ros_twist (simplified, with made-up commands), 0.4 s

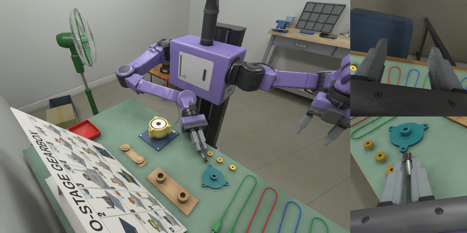R 403 249 28, 49 77 -41, 84 -54 0, 13. L 224 518 151, 0 0 -100, 0 100 0, 60. Camera 770 424 501, -59 -49 -64, -66 75 3

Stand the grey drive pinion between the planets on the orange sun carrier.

right_twist: {linear: {x: 0.010, y: 0.016, z: -0.011}, angular: {x: 0.00, y: 0.00, z: 0.00}}
right_gripper: {position: 0.013}
left_twist: {linear: {x: 0.000, y: 0.000, z: 0.000}, angular: {x: 0.00, y: 0.00, z: 0.00}}
left_gripper: {position: 0.060}
